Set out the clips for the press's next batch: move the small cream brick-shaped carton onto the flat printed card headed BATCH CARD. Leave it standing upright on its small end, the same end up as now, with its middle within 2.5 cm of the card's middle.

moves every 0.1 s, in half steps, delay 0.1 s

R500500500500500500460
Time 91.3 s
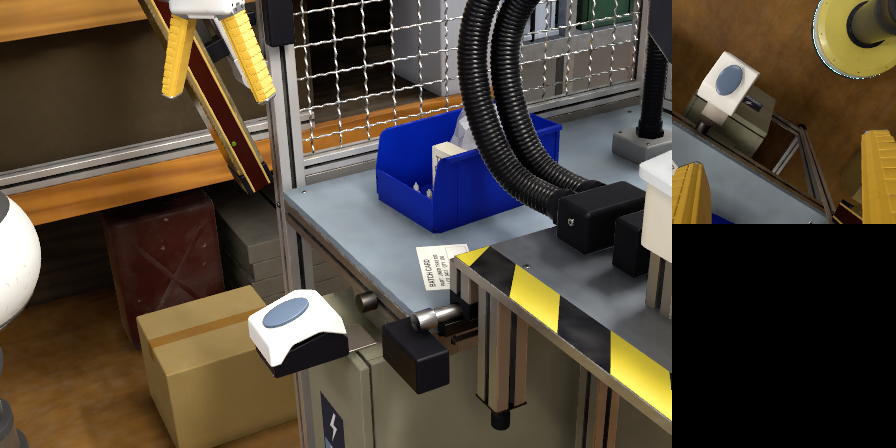C526 R454593538500600500406500534111e358480536

R506502504500498500460
R517506506498494501460
R535514515496488501500
R556522524496482501460
R576530532494476502463
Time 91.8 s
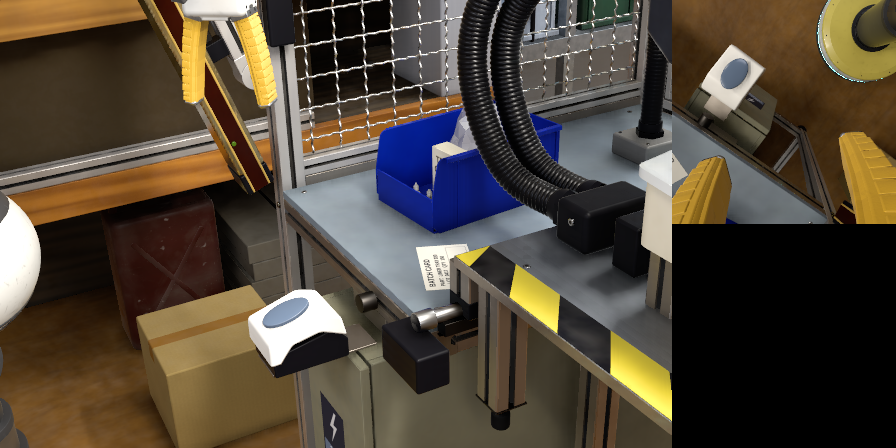C526 R459595541499600498404500528074e362481537

R588534536494470500500
R592536541494468500500
R594536542493468498500
R596538541493468498500
R594538542493468498500
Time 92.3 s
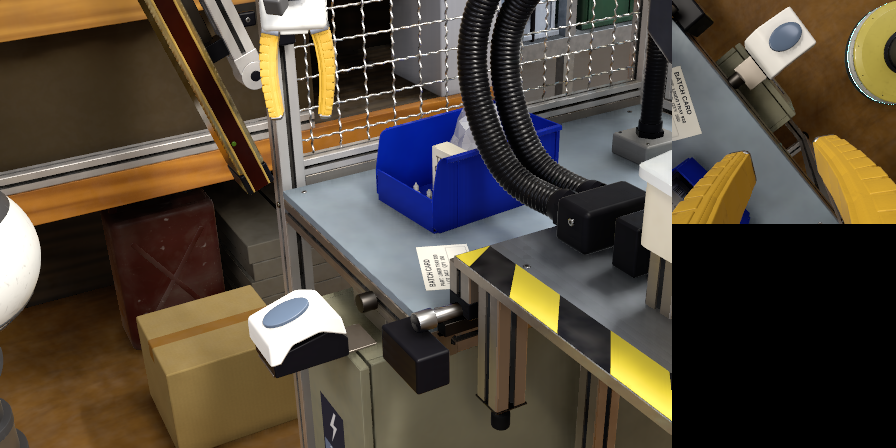C526 R483604551499600492400499501049e386489542

R596536541493468498500
R597536543492468496500
R596536541494468496500
R595536544494468496500
R594536542493468494500
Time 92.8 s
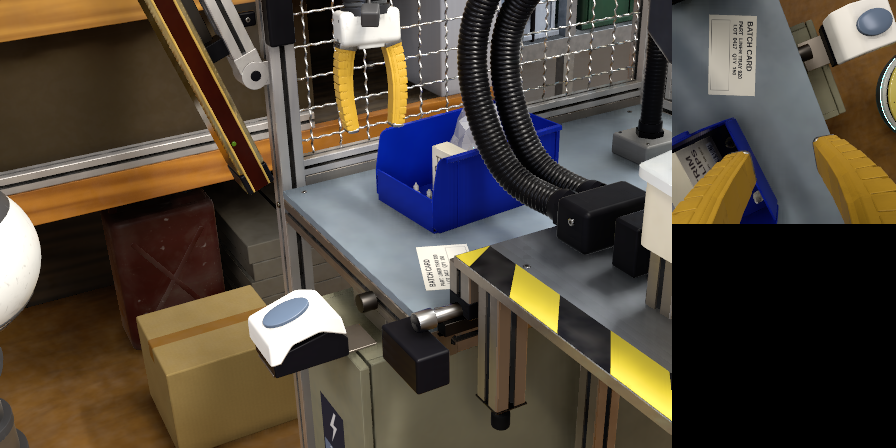C526 R508614561503599486404499472049e407505549

R594536542493468494500
R589532538495474493500
R581530534496480495500
R561522526499488496500
R541514519
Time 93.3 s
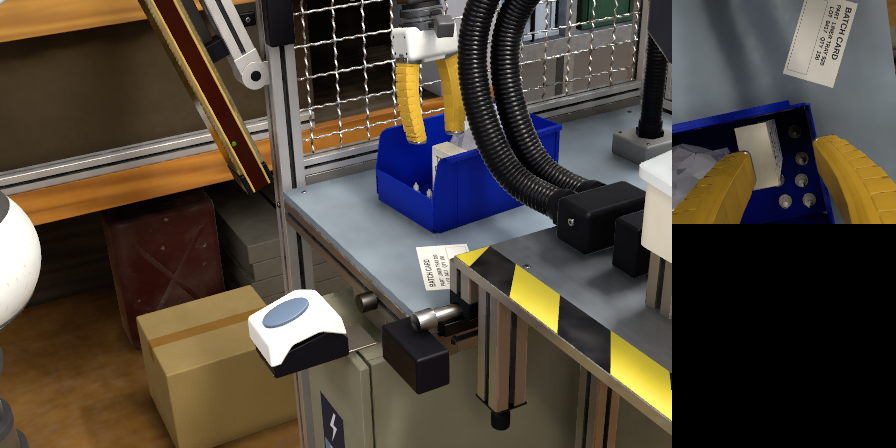C526 R531623571509598482413498450049e422526556

R522506509
hold
R503500501
hold
hold
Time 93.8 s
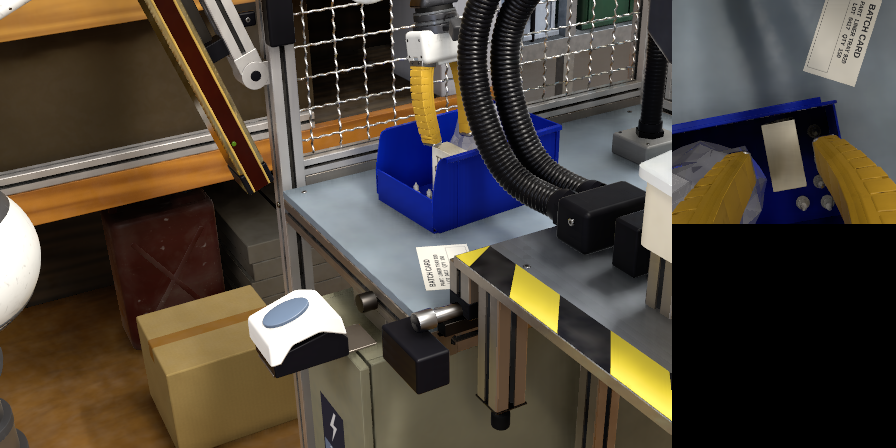C526 R536624573510598482414500450049e426533558

R501506497
R503518497
R505534496
R503548497
R501548497
R502536499
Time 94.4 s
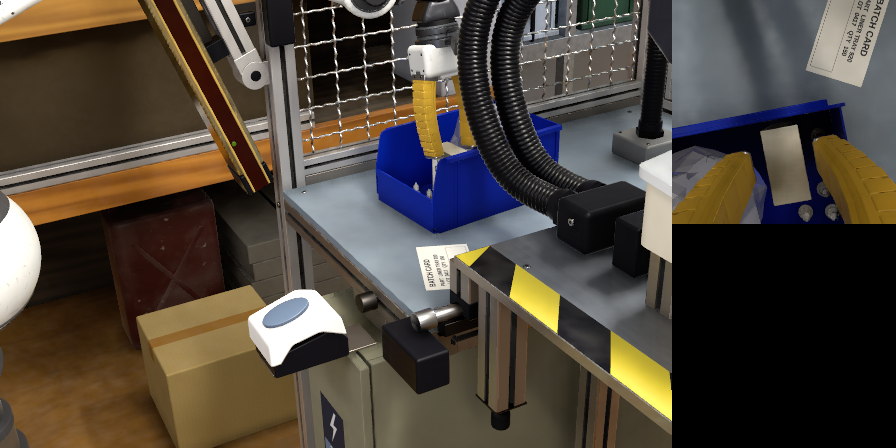C526 R536631573510598482414500450049e427537558

R500520500
hold
hold
R501500502500500500460
R501500502500500500460
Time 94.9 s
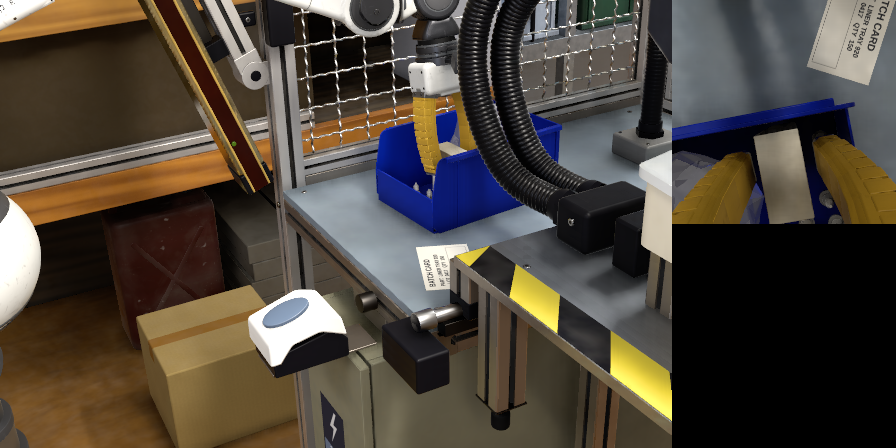C526 R536636572510598482414500450049e428539558

R500500500500500500460
hold
R500502500500500500460
R500502500500500500472
hold
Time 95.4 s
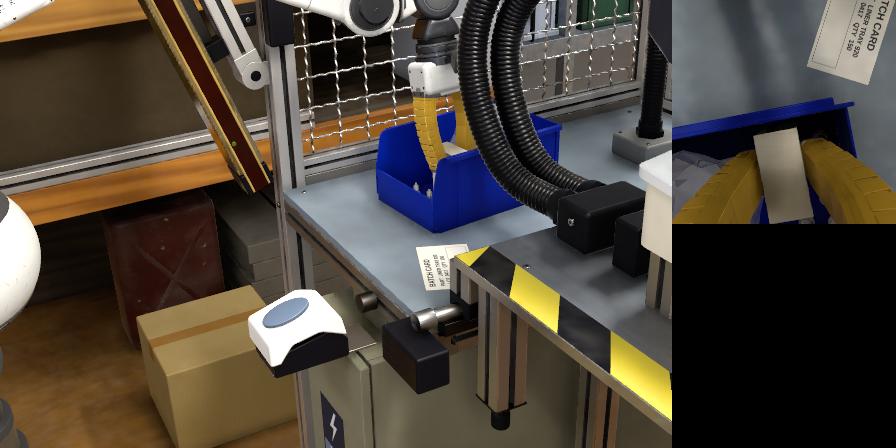C526 R536636572510598482414500450027e428539558

hold
R502490499
R502474499
R497450499
R495426498
R490406495
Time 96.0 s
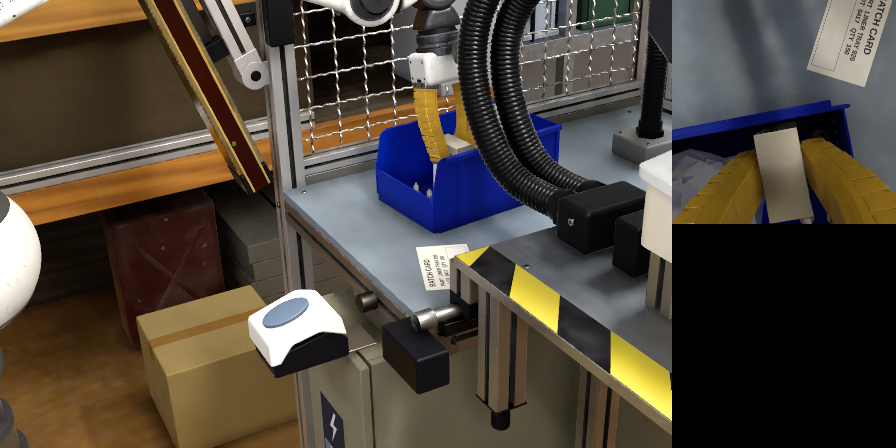C526 R536631572510598482414500450027e427536558

R486398492
R481404490
R481420488
R483444489
R488464492
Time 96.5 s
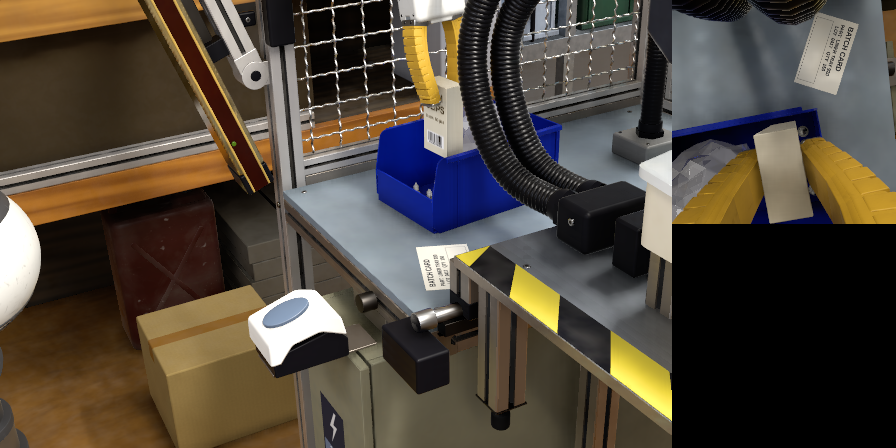C526 R532607570511598482414500450027e420522555

R494482496
hold
hold
R494500489500494500500
R489498476500490500500
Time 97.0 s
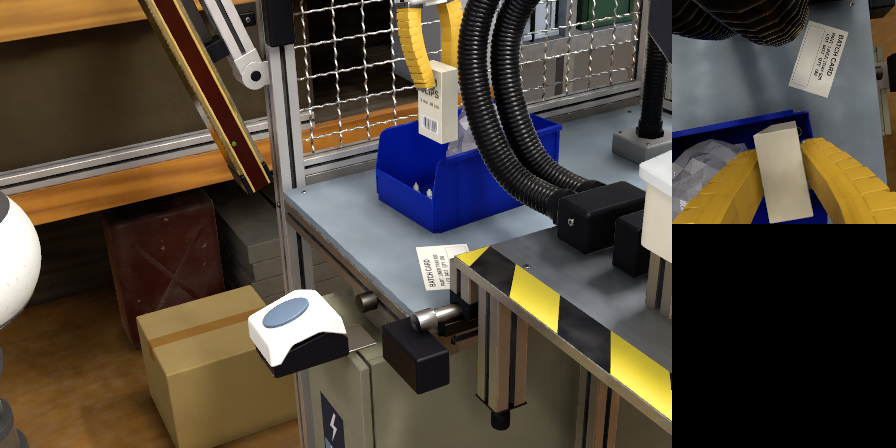C526 R531602569510598482414500450027e418519555

R479496454500482500500
R473498438500474500500
R468510424500468500500
R468526418500464500500
R480552429501464502500
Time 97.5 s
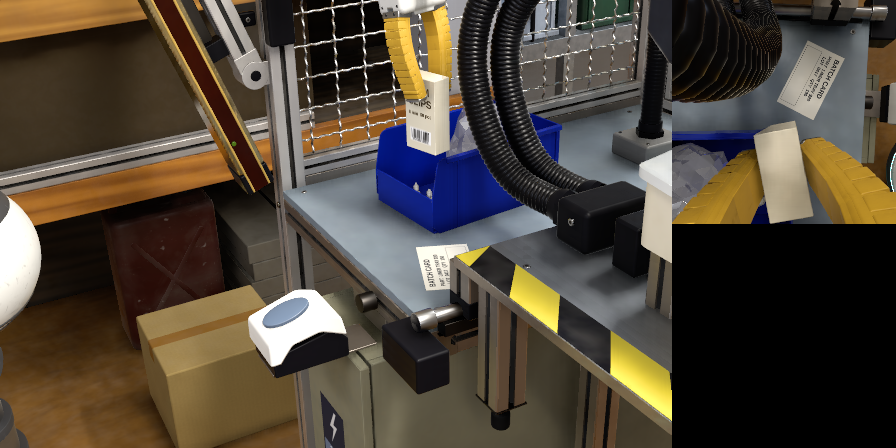C526 R525602556514598485425501434027e411509548

R496572442499464503500
R513584448498462501500
R522584449498462501500
R524576455500466500500
R525570459500470500500
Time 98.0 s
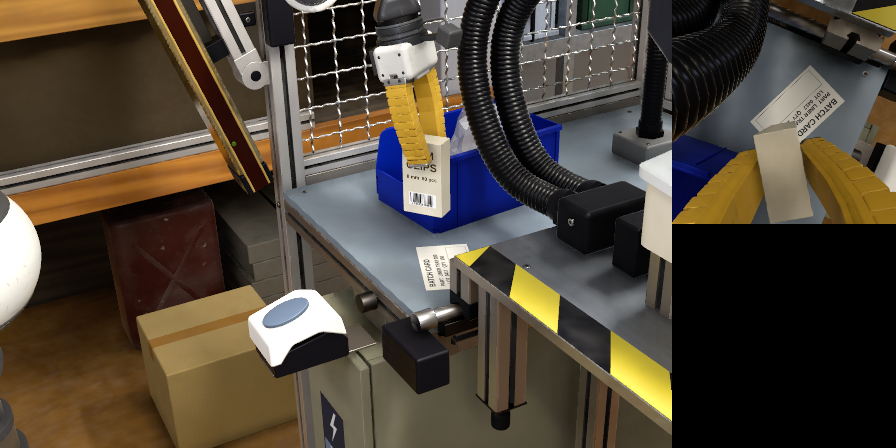C526 R525621540518598490452500412027e415512541

R520558467500480500500
R514544475500490500500
R508530486
R504520494
R503512497
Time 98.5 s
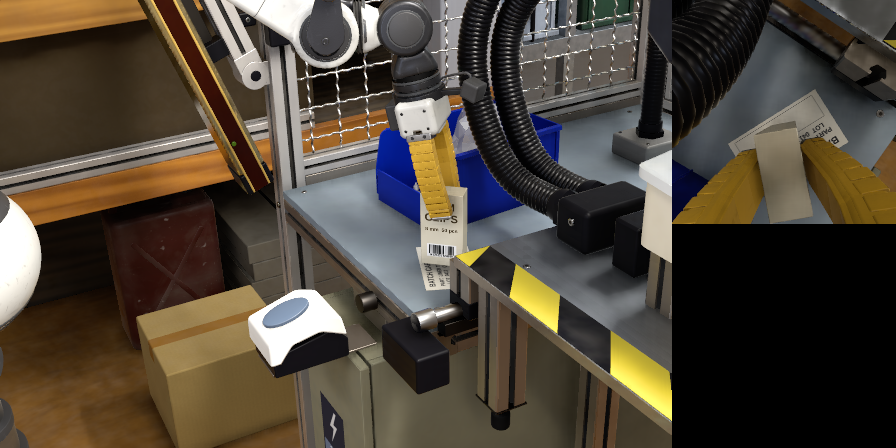C526 R529635532519598493467500406027e422521537

hold
hold
hold
R499500503500500500529
hold
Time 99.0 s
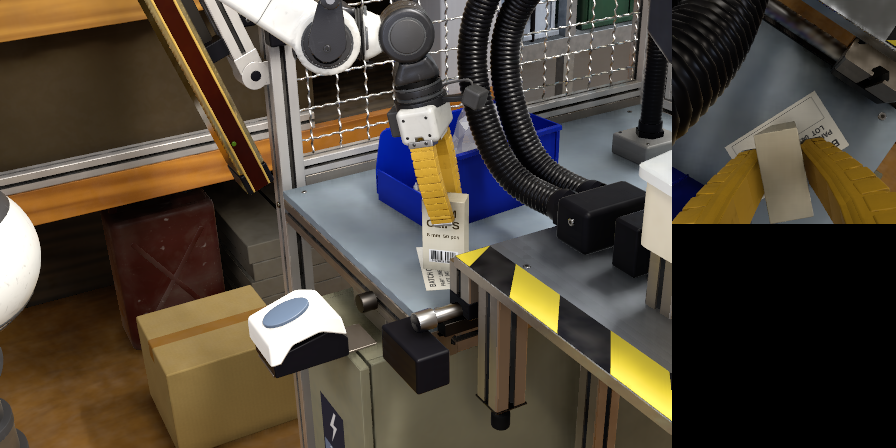C526 R530637532519598493466500406027e422522536

R500500500
hold
hold
hold
hold
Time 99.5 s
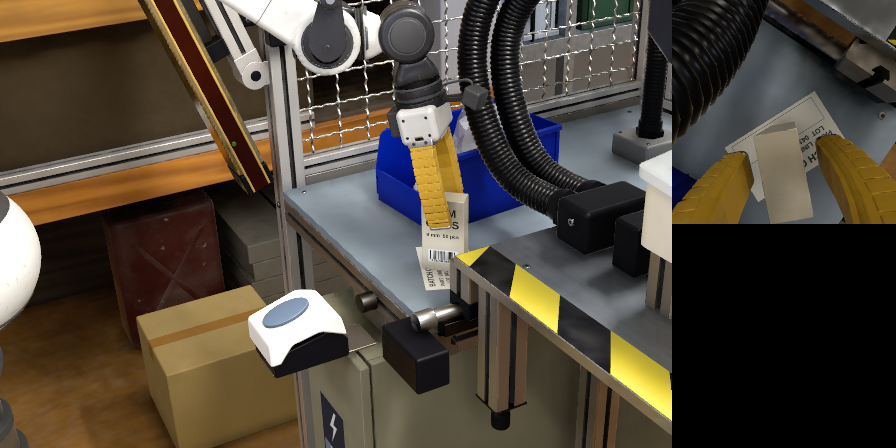C526 R530637532519598493466500406054e422522536

hold
R498494501
R494482502
R487462500
R478440499
R470428498500500500540
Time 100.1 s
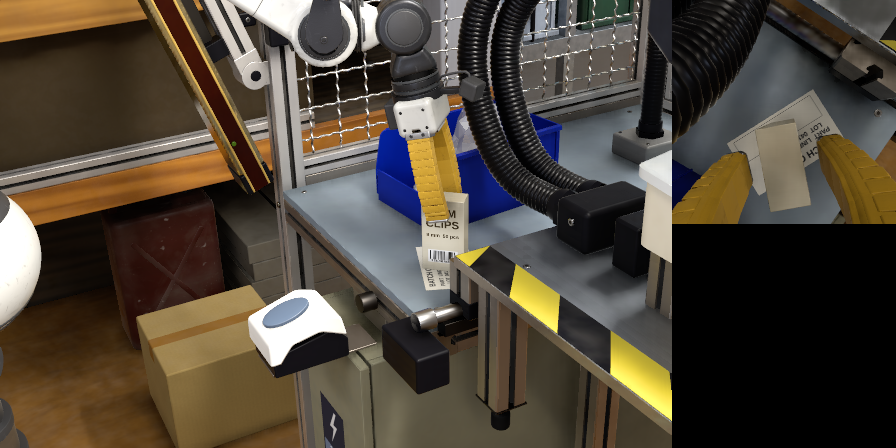C526 R528633532519598493466500406054e420519537

R464424496500500500540
R466436494500500500540
R475458495500500500540
R486478497500500500540
R495490498500500500540
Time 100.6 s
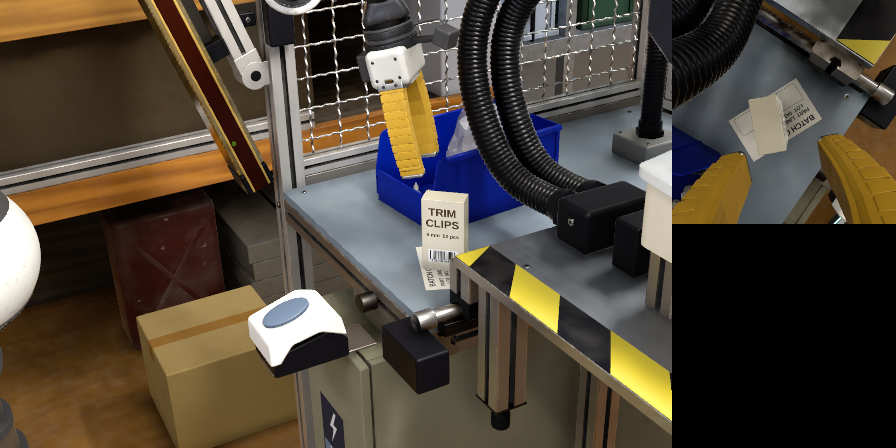C526 R520616531520598493467500406063e410506536

R497498499500500500523
hold
hold
hold
hold
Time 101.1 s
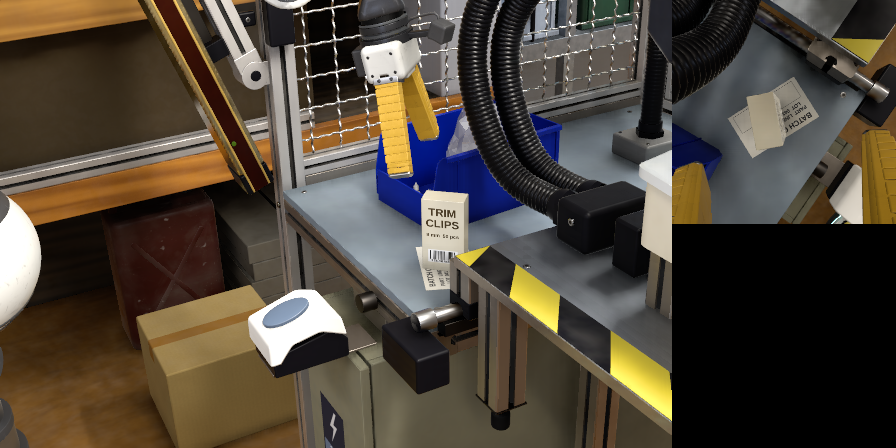C526 R519615531520598493467500406111e408505536

hold
hold
hold
hold
hold
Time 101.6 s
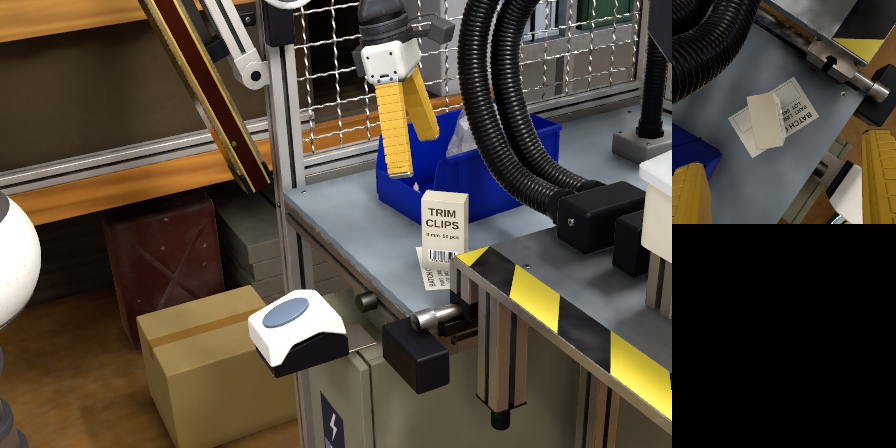C526 R519615531520598493467500406111e409505536

hold
hold
hold
hold
hold
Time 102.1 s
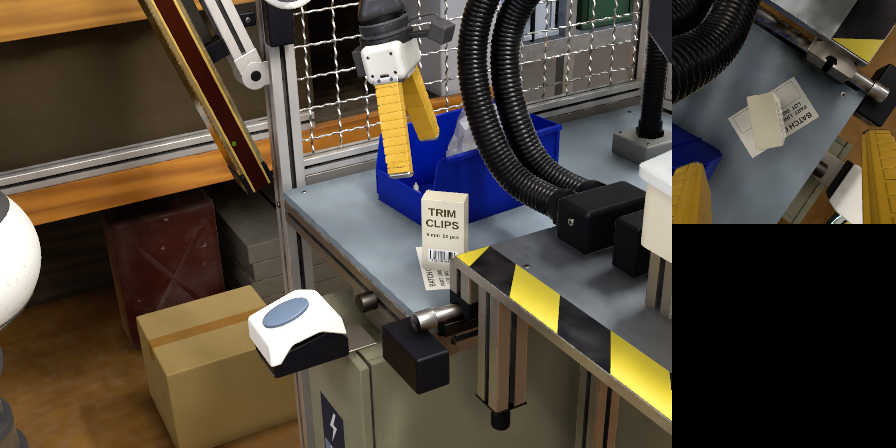C526 R519615531520598493467500406111e409505536

done
